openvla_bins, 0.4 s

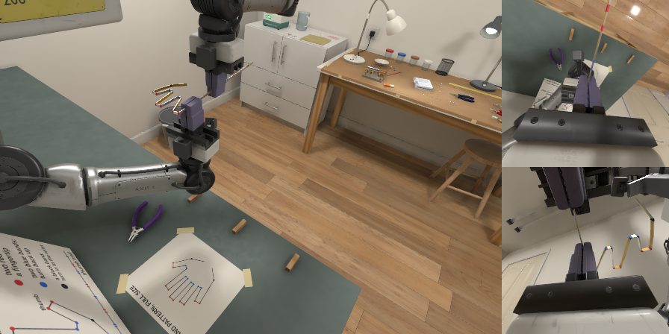R -112 -115 528, 9 -75 -65, -89 -35 28, 1. L -73 -166 590, -9 76 65, 89 35 -28, 0. Camera 632, 9 -76 -65

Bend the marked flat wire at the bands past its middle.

119 124 131 128 131 130 0 128 128 128 128 128 128 0
